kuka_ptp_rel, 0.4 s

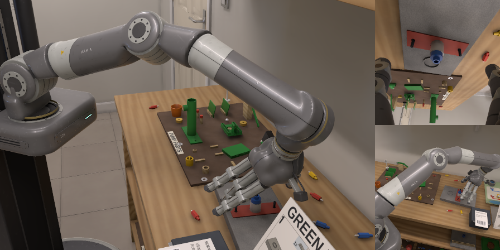R joints -6 65 -37 50 6 120 74, 711 -16 109, -28 35 -89, -76 -65 -2, 152, tips 0 -87 178, 30 124 157, 0 89 179, -30 122 159. Torso joints 739. Camera 818 -793 675, -31 83 -46, 94 35 0

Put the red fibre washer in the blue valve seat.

PTP_REL {A1 -0.74, A2 -0.91, A3 -0.28, A4 1.01, A5 0.06, A6 -0.81, A7 -0.01}
GRIP(139.4)
SET_thumb({thumb_x 0.0, thumb_y 12.7, thumb_z 1.0})
SET_middle({middle_x 0.0, middle_y -12.0, middle_z -0.5})
SET_ring({ring_x 0.0, ring_y -1.2, ring_z 1.1})
